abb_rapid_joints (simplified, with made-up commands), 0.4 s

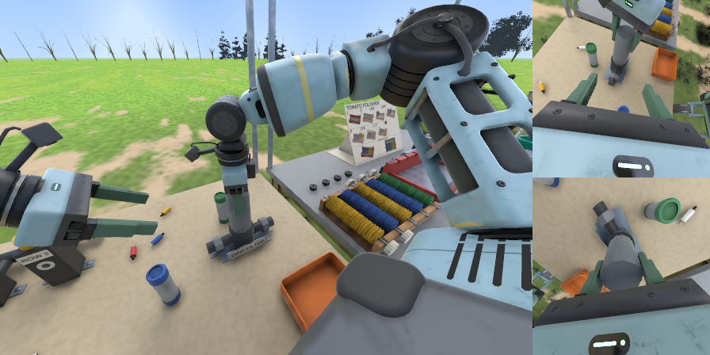R joints -15 145 47 105 122 -70 169, 501 -216 154, 1 0 -100, 88 -48 1, 57. L joints 125 30 -80 97 -60 55 -31, 508 -35 232, -4 -79 -62, -100 5 0, 80. Torso joints 355. Base. Camera 199 -57 455, 64 -53 -56, -64 -77 0
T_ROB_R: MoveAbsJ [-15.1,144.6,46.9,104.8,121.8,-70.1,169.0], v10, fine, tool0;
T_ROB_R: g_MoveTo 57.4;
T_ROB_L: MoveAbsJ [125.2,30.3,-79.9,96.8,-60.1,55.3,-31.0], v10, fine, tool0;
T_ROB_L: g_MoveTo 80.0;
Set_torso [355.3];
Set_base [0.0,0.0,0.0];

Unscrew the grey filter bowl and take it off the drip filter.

T_ROB_R: MoveAbsJ [-20.7,140.8,55.4,104.7,116.2,-75.6,134.6], v100, fine, tool0;
T_ROB_R: g_MoveTo 47.4;
T_ROB_L: MoveAbsJ [125.3,30.3,-79.8,96.8,-60.1,55.3,-31.0], v10, fine, tool0;
Set_base [0.0,0.1,0.0];
